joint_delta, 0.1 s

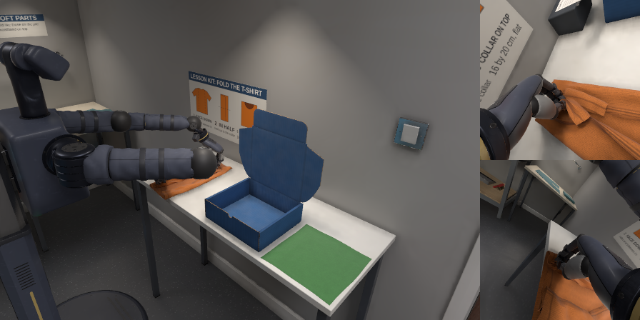R joints 88 39 -115 114 81 -15 -3, 434 5 844, 5 26 -96, 20 94 26, 0, tips 13 50 120, 19 57 126, 4 57 126, -13 50 121, -28 52 109. L joints 79 -1 -83 35 81 -53 -7, 711 -37 850, -6 5 -100, -74 66 8, 0, tips 17 -47 121, 21 -61 126, 4 -53 124, -12 -51 122, -28 -53 109. Torso joints 646. Base. Camera -173 -1077 1549, 64 63 -44, 71 -71 1

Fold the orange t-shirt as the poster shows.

R509494493501492505516500t506520489i501480491m501489495r500501500l500501500 L501501504497504493495500t503475486i500521491m501507497r500500500l500500500 T498 B500500500
